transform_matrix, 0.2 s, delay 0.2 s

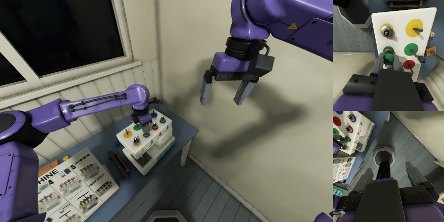R 389 -169 1268, 0 0 -100, 0 -100 0, 94. L 491 98 1010, 0 0 -100, 84 54 0, 28. Base. Camera 132 -2 1465, 73 -2 -68, -3 -100 0
right matrix: 1.000 0.001 0.001 0.389 0.001 -1.000 0.001 -0.169 0.001 -0.001 -1.000 1.268; gripper: 0.094
left matrix: -0.540 0.842 -0.001 0.491 0.842 0.540 0.001 0.098 0.001 -0.001 -1.000 1.010; gripper: 0.028
base: 0.000 0.000 0.000

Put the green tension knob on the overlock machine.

right matrix: 1.000 0.001 0.001 0.389 0.001 -1.000 0.001 -0.169 0.001 -0.001 -1.000 1.267
left matrix: -0.134 0.991 -0.001 0.492 0.991 0.134 0.001 0.097 0.001 -0.001 -1.000 1.009; gripper: 0.018
